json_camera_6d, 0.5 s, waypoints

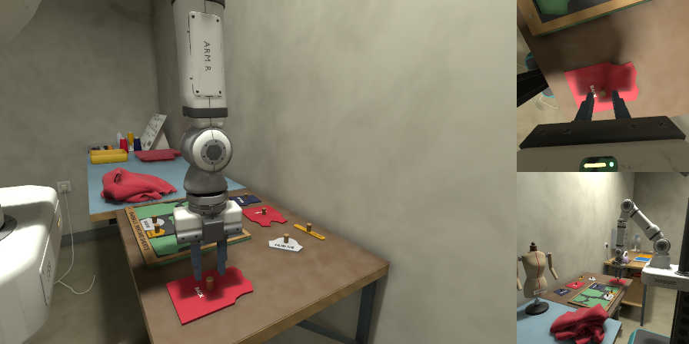R -89 178 476, -2 97 24, 92 -8 39, 32. Base. Camera 336, 2 -97 -24
{"arm": {"position": [-0.089, 0.178, 0.476], "rotation": [-0.393, -0.232, 0.890, 0.919, -0.078, 0.386], "gripper": 0.032}, "base": [0.000, 0.000, 0.000]}

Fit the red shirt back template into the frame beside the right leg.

{"arm": {"position": [-0.089, 0.198, 0.482], "rotation": [-0.393, -0.233, 0.890, 0.919, -0.078, 0.386], "gripper": 0.032}, "base": [0.000, 0.000, 0.000]}
